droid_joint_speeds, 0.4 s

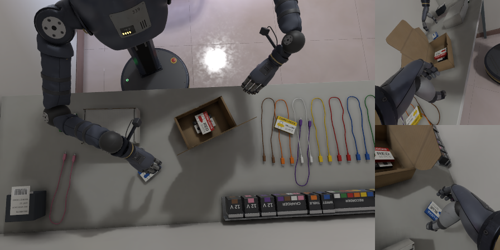R joints 44 37 -38 107 48 -80 16, 564 -159 911, 0 1 -100, 88 48 0, 83, tips 15 -2 124, 21 96 126, 4 96 126, -13 96 122, -27 95 107. L joints 41 82 -44 103 119 -64 -60, 449 356 938, 3 -8 -100, -36 93 -9, 47, tips 15 -16 124, 21 -77 125, 4 -77 125, -13 -78 122, -27 -80 109. Torso joints 665. Base. Camera 614 -19 1778, -12 7 -99, 41 91 1

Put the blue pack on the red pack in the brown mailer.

[0.05, -0.08, 0.02, -0.33, -0.25, 0.07, 0.19, 0.14, 0.000, 0.000, 0.000, 0.000, 0.000, 0.000, 0.000, 0.000, 0.000, 0.000, 0.000, 0.000, 0.000, 0.000, 0.000, 0.00, 0.01, 0.00, 0.01, 0.01, 0.01, 0.00, 0.52, 0.000, 0.000, 0.000, 0.000, 0.000, 0.000, 0.000, 0.000, 0.000, 0.000, 0.000, 0.000, 0.000, 0.000, 0.000, 0.000, 0.000, 0.000, 0.000]
